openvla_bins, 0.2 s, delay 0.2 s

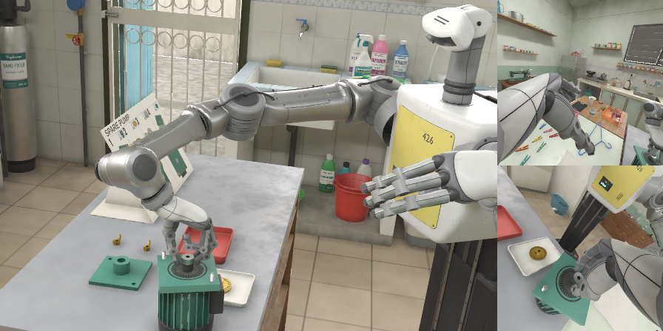R -125 184 1225, -7 92 39, 97 -2 24, 27, tips 15 29 135, 26 72 135, 7 72 135, -11 43 71. L 199 40 807, -71 38 59, 66 10 74, 104, tips 9 10 133, 25 -112 135, 7 -113 135, -11 -113 131. Base. Camera 818, 6 -92 -38

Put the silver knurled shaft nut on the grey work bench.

128 127 128 128 133 130 66 128 128 128 128 128 128 128 128 128 128 128 128 128 128 128 128 128 128 255 128 128 128 128 128 128 128 128 128 128 128 128 128 128 128
